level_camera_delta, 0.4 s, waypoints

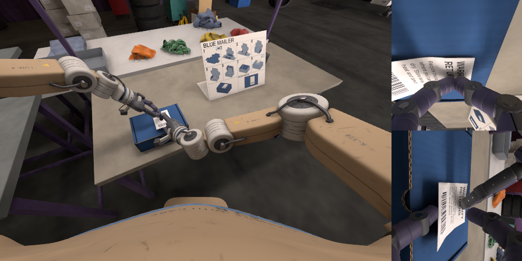R -137 436 342, -57 45 68, -19 -88 43, 29, tips 0 -27 146, 0 18 147. L -174 455 421, 53 81 24, -41 0 91, 0, tips 0 4 145, 0 -7 147. Base. Head 0 55. Camera 551, 0 82 57, 100 0 0

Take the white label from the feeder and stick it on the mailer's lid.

R500500502500500500498t500503500i500500500 L500500500499500501500t500491496i500516493 B500501500
